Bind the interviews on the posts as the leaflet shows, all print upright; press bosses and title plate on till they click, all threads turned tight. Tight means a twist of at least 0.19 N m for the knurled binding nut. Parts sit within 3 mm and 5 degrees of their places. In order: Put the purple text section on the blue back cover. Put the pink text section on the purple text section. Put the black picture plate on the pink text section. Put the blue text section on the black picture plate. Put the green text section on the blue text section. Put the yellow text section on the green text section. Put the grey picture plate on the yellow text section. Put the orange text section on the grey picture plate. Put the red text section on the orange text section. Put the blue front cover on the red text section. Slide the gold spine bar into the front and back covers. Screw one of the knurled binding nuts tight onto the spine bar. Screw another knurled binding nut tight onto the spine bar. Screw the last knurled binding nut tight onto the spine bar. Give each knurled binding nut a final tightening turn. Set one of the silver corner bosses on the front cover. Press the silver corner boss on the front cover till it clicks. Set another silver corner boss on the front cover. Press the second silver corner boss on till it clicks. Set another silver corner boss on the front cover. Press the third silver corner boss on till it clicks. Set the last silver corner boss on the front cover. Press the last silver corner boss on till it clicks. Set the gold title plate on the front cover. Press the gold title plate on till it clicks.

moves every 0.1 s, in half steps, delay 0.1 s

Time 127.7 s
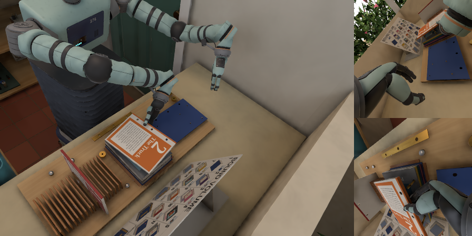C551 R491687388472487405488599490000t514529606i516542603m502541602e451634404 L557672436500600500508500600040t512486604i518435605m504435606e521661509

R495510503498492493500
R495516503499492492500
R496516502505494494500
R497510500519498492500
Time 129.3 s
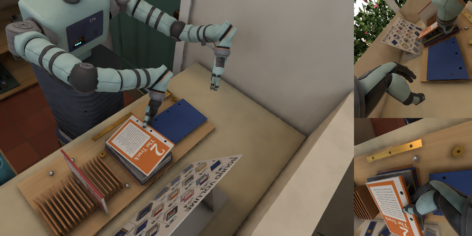C551 R491691389477517404502598517001t515525606i517538602m504538601e444635392 L557672436500600500508500600040t512486604i518435605m504435606e521661509

R497492497477500509500t502536483i500490494
R497490497475500508500t501533484i500487492m500495497
R497488500475500508500t501531485m500493496
R496486502476502507500
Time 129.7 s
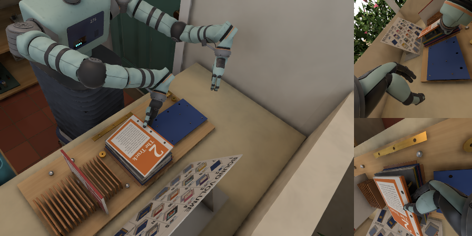C551 R491689388476498403496600499000t516529605i516542603m505542603e448634398 L558673435500600500508500600040t512486604i518435605m504435606e521661509

R496488502483500504500
R496492502492500504500
Rm498491495
hold
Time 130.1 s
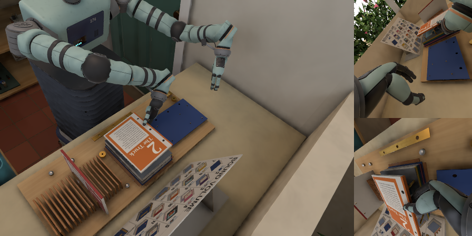C551 R491687388476487404492599489000t516529605i517542603m506542603e450633403 L557672436500600500508500600040t512486604i518435605m504435606e521661509

hold
hold
R494506501502498510500t500530486i500484491
R494514501504496517500
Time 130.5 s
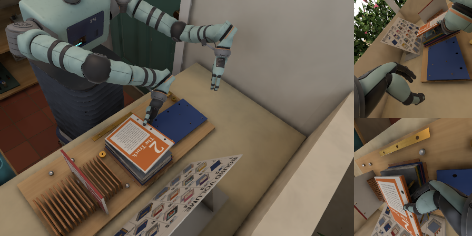C551 R491688388476488404491599489000t516529605i517542603m504541603e450633403 L557672436500600500508500600040t512486604i518435605m504435606e521661509

R496516502507496511500
R497516500512498502500
R496510502526500493500
R496506502541500487500t499533485i500488494
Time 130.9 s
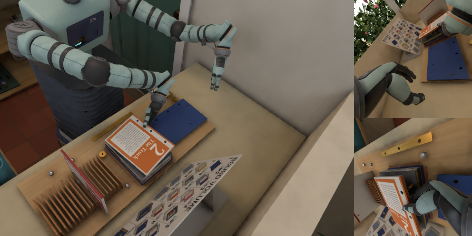C551 R490691388479494402486599497000t516526606i516539602m504538601e450636402 L557672436500600500508500600040t512486604i518435605m504435606e521661509

R497506497544500487500t499535484m500497498
R497506497537500489500t501537482i500491495m500500501e467516455
R497506497522500495500
R497510497510500498500
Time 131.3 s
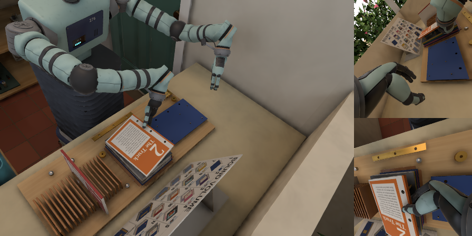C551 R490691389480523405494597525001t517524606i517538602m504537601e444636392 L557672436500600500508500600040t512486604i518435605m504435606e521661509

Rm500499499
hold
R497510497500500500500
R497506497491500505500
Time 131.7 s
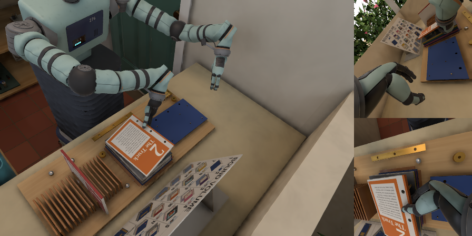C551 R491691389481524405494597525001t517524606i517538602m504537601e443636391 L557672436500600500508500600040t512486604i518435605m504435606e521661509

R497502497480502509500
R497496497471502510500t500537483
R496492499468500510500t500535484
R497488500468500510500t500532485i500487493m501496498
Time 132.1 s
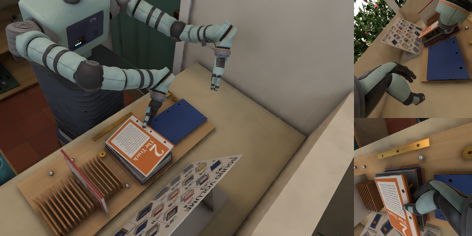C551 R491690388479505402488599508000t517529605i517542603m503539602e446635396 L557673436500600500508500600040t512486604i518435605m504435606e521661509

R496484502471502507500t499530486i499484492m501494497
R495486503483500504500
R496492502t499529486i500483491m501493495
hold
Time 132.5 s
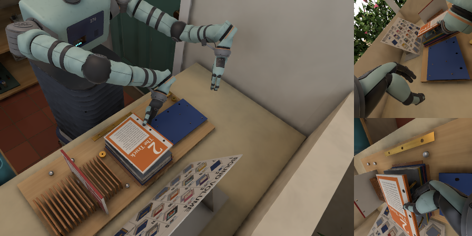C551 R490687388479488403483598492000t517530605i518543604m502540603e450634403 L557672436500600500508500600040t512486604i518435605m504435606e521661509

hold
hold
hold
R497496500497504503500
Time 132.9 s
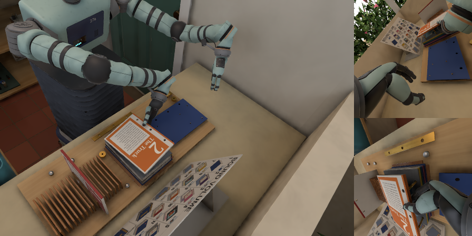C551 R490688388479489403483598492000t517530605i517543603m503540602e450634403 L557672436500600500508500600040t512486604i518435605m504435606e521661509

R500496500498506509500
R500496500500506510500
R500496500499506507500
R498496499499504504500
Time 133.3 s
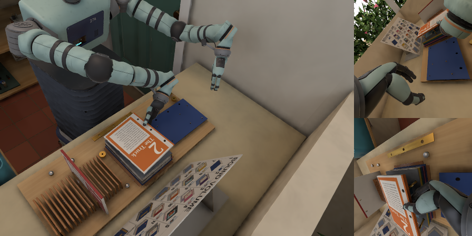C551 R491687388476487404477597492000t517530605i517543603m503540602e452635405 L557672436500600500508500600040t512486604i518435605m504435606e521661509

hold
hold
R497506500499502504500
R497516500502504507500t498529486i499483490
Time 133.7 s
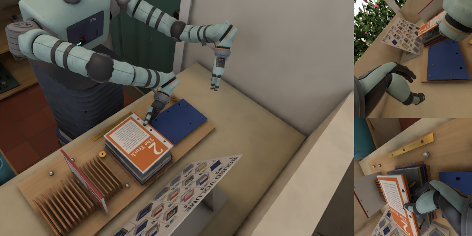C551 R491688388474486404475597493000t517530605i517543603m503540602e452635406 L557672436500600500508500600040t512486604i518435605m504435606e521661509

R496516499506504502500
R496514499514502496500
R496506499529500490500
R494500498538498485500
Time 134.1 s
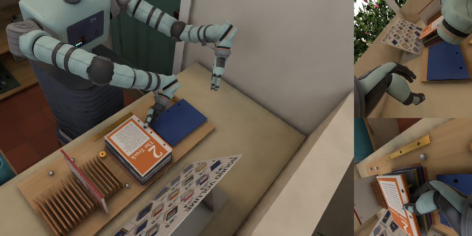C551 R491692388472494404475597502000t517529605i518542603m503539602e452639406 L557672436500600500508500600040t512486604i518435605m504435606e521661509

R494498498538498485500
R497496497534500487500
R497496497519500492500
hold
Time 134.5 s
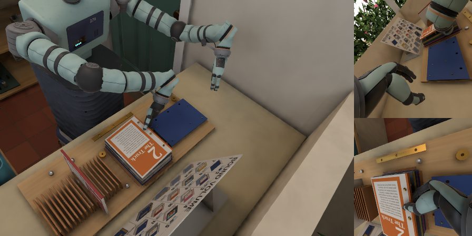C551 R491693388474522406485595527000t517529605i518543603m503540602e446637396 L557672436500600500508500600040t512486604i518435605m504435606e521661509

hold
hold
R496496499501500498500t498522492i499486493m501494497
Rt499508498i499495498m501498499
Rt500499500i501500500m500501500
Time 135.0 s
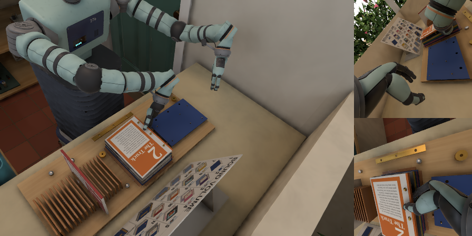C551 R491693388474523406485595528000t517529605i517544604m502540602e446637395 L557672436500600500508500600040t512486604i518435605m504435606e521661509

Rt500499500i501501500
Rt500498500i501502500m500502500
Rt500498500i500502500m500503500
hold
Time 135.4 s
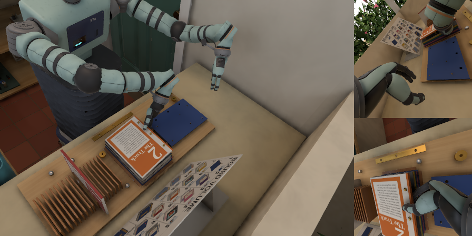C551 R491693388474524406485595528005t518526606i518546604m503541602e446637394 L557672436500600500508500600040t512486604i518435605m504435606e521661509

Rt500499499
R497498500m499503501
R502498510i500498500m499504501
R509494520
R514478524504502495500i500498499
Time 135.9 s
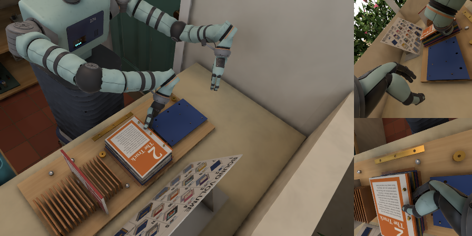C551 R492693389474524406485595528008t518526605i518547605m502544602e446637395 L557672436500600500508500600040t512486604i518435605m504435606e521661509

R513458519510504488500i500497499m500499500
R502426501522506477500
R485402480531510466500i500498499m500499500
R460408457537512458500t497501500i500502500m501503501
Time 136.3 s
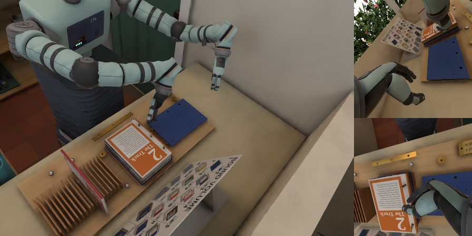C551 R494681392475538411499592540006t518526605i518545604m502544603e445630394 L558672436500600500508500600040t512486604i518435605m504435606e521661509

R438428436541514453500t496502500i500504501m501505502
R427442425543516455500i500505502
R421446420543516455500
R417450419542516452500t499501500i500502501m501502501
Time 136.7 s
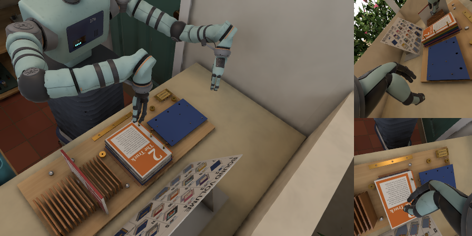C551 R482668378486571431533570564009t514527605i518548605m503549604e419624372 L557672436500600500508500600040t512486604i518435605m504435606e521661509

R415454417541514453500t499501500
R409464412541514456500
R404476408539514459500
R403488404533512463500
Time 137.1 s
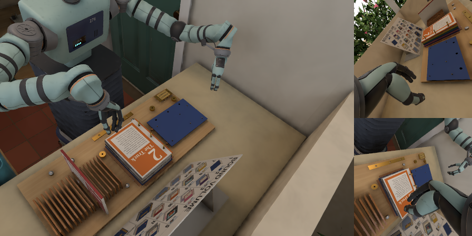C551 R464660360508590457558531575009t513528605i518550605m504550605e382627362 L557672436500600500508500600040t512486604i518435605m504435606e521661509

R406498407528510469500
R414512416524508473500
R426526429519506477500
R453536456511504486500
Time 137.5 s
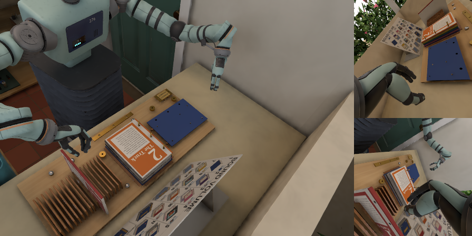C551 R445661341528593476567499574009t513528605i518550605m504550605e357626367 L557672435500600500508500600040t512486604i518435605m504435606e521661509

R481538485
R496524499
R499506504
R498498506500500500500
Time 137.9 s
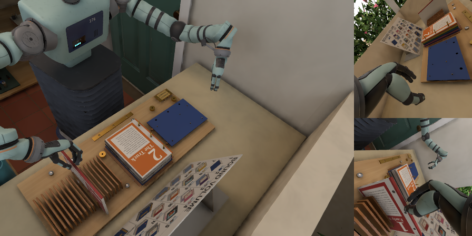C551 R441668336532592479568494573009t513528605i518550605m504550605e353627368 L557672435500600500508500600040t512486604i518435605m504435606e521661509

hold
hold
hold
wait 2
R502496504
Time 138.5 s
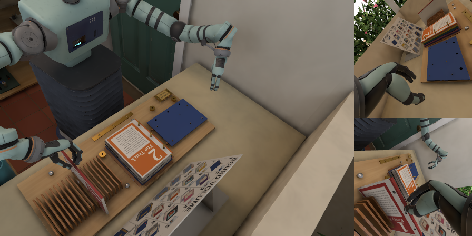C551 R440668337532592479568494573009t513528605i518550605m504550605e353627368 L557672435500600500508500600040t512486604i518435605m504435606e521661509

R503496505
R501496506
hold
hold
R499508504
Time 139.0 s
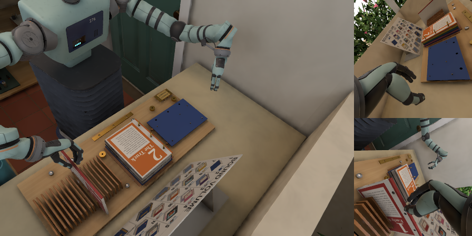C551 R441668337532592479568494573009t513528605i518550605m504550605e353627368 L557672435500600500508500600040t512486604i518435605m504435606e521661509

R499522504500502500500
R499526502
R497522503
R499512504
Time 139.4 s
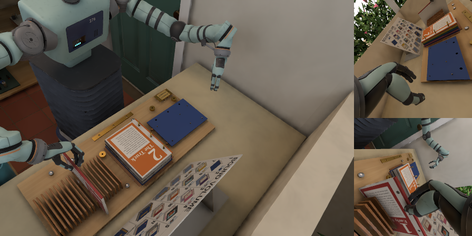C551 R441673337531593479569493573009t513528605i518550605m504550605e353628368 L557672435500600500508500600040t512486604i518435605m504435606e521661509

hold
hold
hold
Rt500506500i500495500m500495500
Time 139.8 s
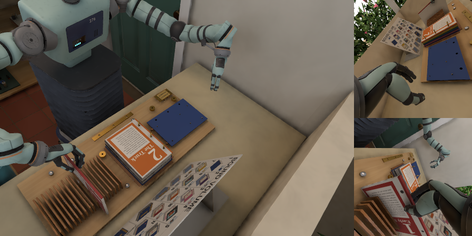C551 R441675337531592479568494573009t513528605i518550605m504550605e352628368 L557672435500600500508500600040t512486604i518435605m504435606e521661509

hold
Ri500494500m500495500
Rt500506498i500496498m500499499
Rt501517493i499489495m500496497
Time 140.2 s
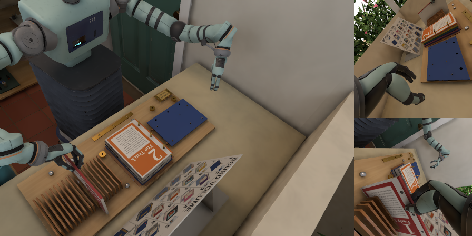C551 R441674337531592479569494573004t513530605i518547606m504547606e352628368 L557672435500600500508500600040t512486604i518435605m504435606e521661509

Rt503527486i498483491m500492495
R500484503t504529484i498481490m500491495
R499462504t504528485m501490495
R502434507497498503500i497481490
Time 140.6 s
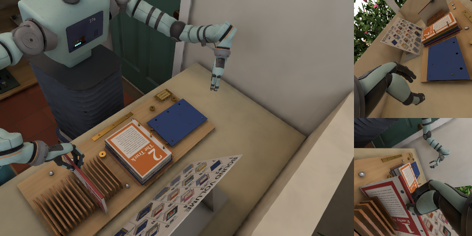C551 R441673337531593479569493572001t513533604i519546605m503547605e353628368 L557672435500600500508500600040t512486604i518435605m504435606e521661509

R508410512493498505500t503527486m501490495
R520422527484500513500
R538462545474500525500
R551492555466500532500
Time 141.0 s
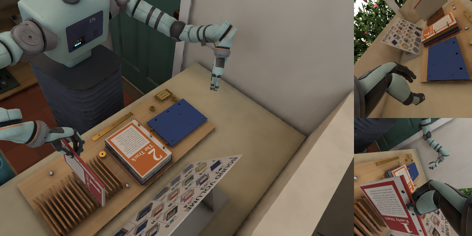C551 R444658341524593471568506573001t513533604i518546605m504547605e355625368 L557672435500600500508500600040t512486604i518435605m504435606e521661509

R555504556463500532500e569508479
R552510556463500532500
R551512558463500532500
R553516559463500532500
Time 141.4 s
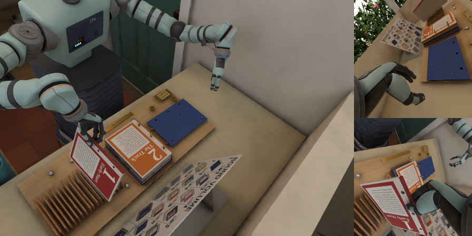C551 R455660351501584446562542567001t513533604i518546605m504547605e369626363 L557672435500600500508500600040t512486604i518435605m504435606e521661509

R553522559463500532500
R553526559463500532500
R551528558463500532500
R552528556463500532500
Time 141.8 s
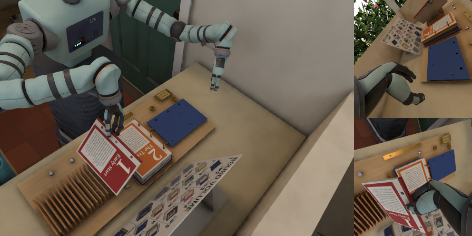C551 R467665363482563425547573550001t513533604i518546605m504547605e393627362 L557672435500600500508500600040t512486604i518435605m504435606e521661509

R551528555465500533500
R549528556465500533500
R548528555463500532500
R548530555463500532500t505528485i499482491
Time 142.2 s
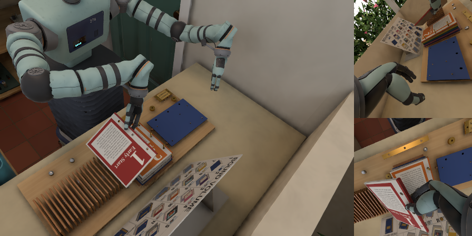C551 R478672374470534411526593526001t513532604i518545605m504547605e420624372 L557672436500600500508500600040t512486604i518435605m504435606e521661509

R549532553463500532500
R545534550467500530500
R538540545470500527500
R526542532479498519500e557548578
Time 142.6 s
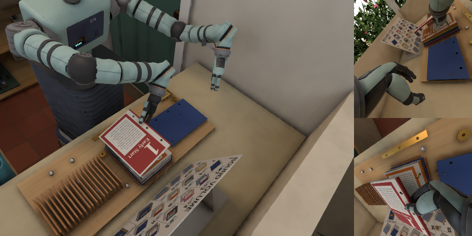C551 R489678385465500406502600499001t513532604i516546605m504546604e443626393 L557673436500600500508500600040t512486604i518435605m504435606e521661509

R510538516491498508500e528540541
R499528504
R494512501502500501500t503529485m500493497
hold
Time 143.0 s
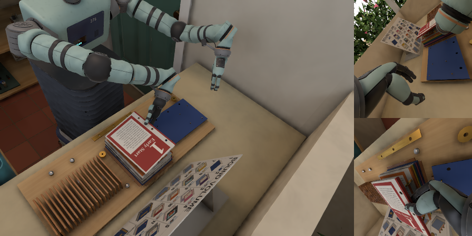C551 R492686388465491407496600492001t514532604i516546605m504546604e451633404 L557672436500600500508500600040t512486604i518435605m504435606e521661509

hold
hold
hold
hold
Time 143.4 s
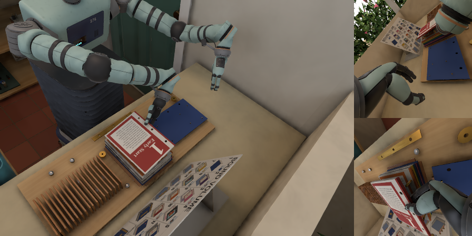C551 R492686388465491407495600492001t513532604i516546605m504546604e451633404 L557672436500600500508500600040t512486604i518435605m504435606e521661509

R494496498
R493496496
hold
hold
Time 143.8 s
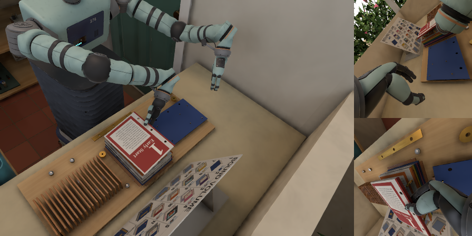C551 R491686388465491407495600493001t513532604i516546605m504546604e451633403 L557672436500600500508500600040t512486604i518435605m504435606e521661509

R496508499492504501500
R494518501489508501500
R496518502498506499500
R497514500509502495500
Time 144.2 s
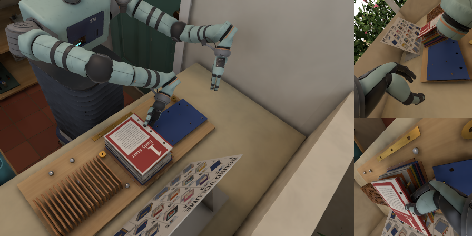C551 R491688388462487408495599488001t513532604i516545605m504545604e452635406 L557672436500600500508500600040t512486604i518435605m504435606e521661509

R494508498526500488500
R493502496541500482500
R493500496541500482500
R495498496531500484500
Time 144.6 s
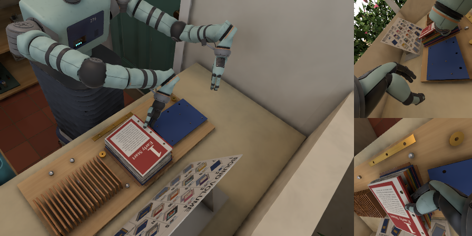C551 R491690388462512408505599511001t513531605i516545605m503544604e448635399 L557672436500600500508500600040t512486604i518435605m504435606e521661509

R497498497518500491500
R496500499507500498500
Rt502529485
hold
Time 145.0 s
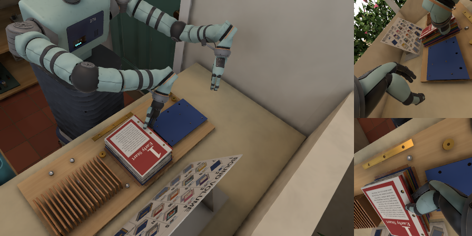C551 R491691388463524410510597522001t513532605i516545605m503545605e444634393 L557672436500600500508500600040t512486604i518435605m504435606e521661509

Rt501523490i500487494m500496498 Lt500503500i500497500m500497499
Rt501508497i500495498m500499499 Lt500509500i500492500m500492499
Rt501499500i501500500m500501500 Lt500510501i500490500m500490500
Rt501499500i501501500m500502500
Rt500499500i500502500m500503500
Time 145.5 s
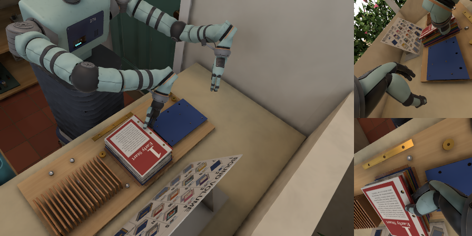C551 R491691388463524410510597522003t513529605i516546605m503545604e444634393 L557672436500600500508500600056t512495604i518426605m504426605e521661509

Rt500499500i500503500m500504501 Li500499500
Rt500498499i500504500m500507501
Rt500498499m500508501
Rm500509501
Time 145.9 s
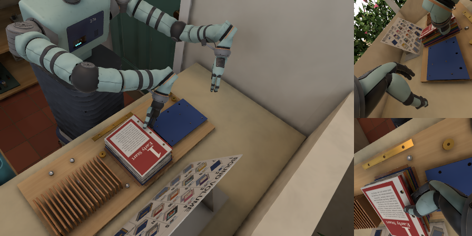C551 R491691388463524410510597522007t513527605i516549605m504544603e444634393 L557672436500600500508500600060t512497605i518424605m503424605e521661509

Rm500511502
R496500502m500511503 L493498499500498500500
R504500511m500512504 L478502492498490499500
R512498523503500500500m500513504 L456506484494480498500
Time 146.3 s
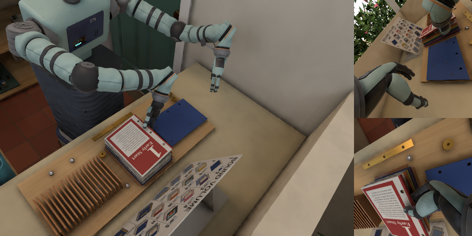C551 R491691388463524410510597522010t513526604i516550605m504547602e444634393 L556673436500600500506500600060t512497605i518424605m503424605e521662509

R521490525511506493500m500508503 L429512476491468495500
R529484521521512484500i500499500m500499501 L409514469489458494500
R537478512539520472500m500494499 L399516466488454495500e470558499
R543472499553528461500t500501500i501500500 L396520463487454494500e463554482
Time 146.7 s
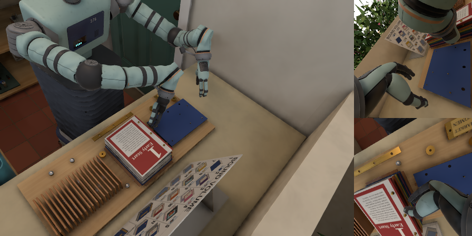C551 R497689394459538417520592533015t513526604i516550605m504556606e446634396 L541676429506600494479507598060t512497605i518424605m504424605e518672513

R539468478560532456500i501501500 L395520460487454494500e459548471
R533466463560532456500i501501500m500499500 L397520459487454494500e453542456
R527470455560532456500i501501500 L398520460488454495500
R523478454558532457500 L398518463488452495500
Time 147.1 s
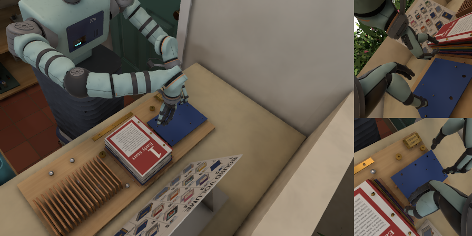C551 R506684390462580454556559558012t513526604i517551605m504552605e440635388 L519681420514598487447518583060t512497605i518424605m504424605e509683507

R518488456556530458500 L397518464487452494500e438520436
R514494457552528460500 L403518467487456494500e449504440
R509496464542524468500 L424514473489464494500e448504447
R506498474532518477500 L446510481493474496500e449508461
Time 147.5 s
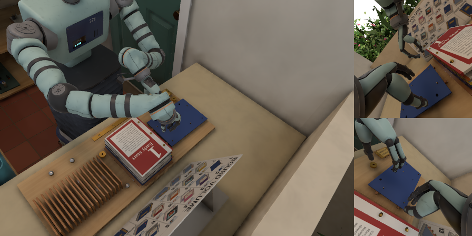C551 R511683382484599498580515558012t513526604i518551605m504552605e430642378 L498686412523596484423528558060t512497605i518424605m504424605e495689493

R503496487517510486500 L472502493
L492498501500496500500
hold
R500498503
